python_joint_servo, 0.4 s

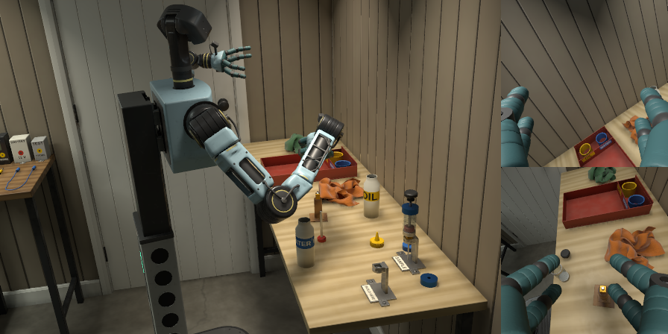R joints 27 30 -23 112 79 -83 63, 455 -49 269, 9 78 -62, 96 -24 -17, 51, tips 19 -33 132, 19 34 132, -19 34 132, -19 -34 132. L joints -15 37 72 133 108 -73 43, 369 389 515, 88 -47 -7, -46 -78 -43, 112, tips 19 66 131, 19 -66 131, -19 -66 131, -19 66 131. Torso joints 781. Base. Camera -206 -1568 902, 26 89 -38, 95 -30 -8
right.servo_j([0.471, 0.526, -0.397, 1.961, 1.384, -1.440, 1.094])
right.gripper.move(0.051)
right.move_thumb(0.019, -0.033, 0.132)
right.move_index(0.019, 0.034, 0.132)
right.move_middle(-0.019, 0.034, 0.132)
right.move_ring(-0.019, -0.034, 0.132)
left.servo_j([-0.260, 0.651, 1.254, 2.323, 1.889, -1.283, 0.759])
left.gripper.move(0.112)
left.move_thumb(0.019, 0.066, 0.131)
left.move_index(0.019, -0.066, 0.131)
left.move_middle(-0.019, -0.066, 0.131)
left.move_ring(-0.019, 0.066, 0.131)
torso.move(0.781)
base.move(0.000, 0.000, 0.000)

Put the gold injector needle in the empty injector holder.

right.servo_j([0.453, 0.516, -0.611, 1.920, 1.016, -1.369, 1.162])
right.gripper.move(0.048)
right.move_thumb(0.019, -0.032, 0.131)
right.move_index(0.019, 0.033, 0.131)
right.move_middle(-0.019, 0.033, 0.131)
right.move_ring(-0.019, -0.033, 0.131)
